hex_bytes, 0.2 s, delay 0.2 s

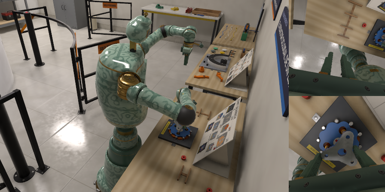R 252 874 1056, 0 100 0, 55 0 -84, 83. L 313 618 1404, 0 100 0, -36 0 -93, 22. Base. Camera 968, 2 54 84, 100 -4 0

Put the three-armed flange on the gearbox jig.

8117FA8247F38007F1568800800800800800800CD2800800800
